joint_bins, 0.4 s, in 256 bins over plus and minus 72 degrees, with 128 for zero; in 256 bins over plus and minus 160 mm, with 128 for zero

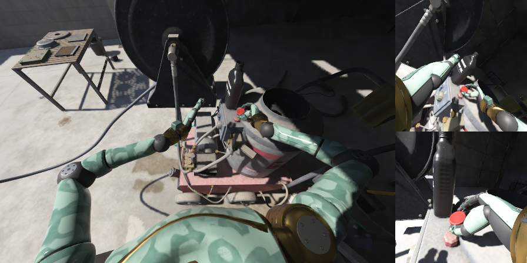R joints 94 77 65 106 8 39 -43, 509 -336 873, 63 30 -72, 65 -71 27, 36, tips 13 16 104, 18 64 105, 3 65 105. L joints 81 20 88 100 -4 20 -3, 424 -150 987, -13 -99 -6, -99 13 8, 25, tips 47 -87 62, 22 -121 81, 3 -129 86. Torso joints 611. Head -14 54. Camera 127 -21 1341, 56 -14 -82, -25 -97 0

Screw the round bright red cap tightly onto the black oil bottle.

128 128 128 128 128 128 128 59 129 134 127 128 122 126 128 123 127 128 128 128 128 128 128 128 79 128 128 128 128 128 128 128 128 128 128 128 128
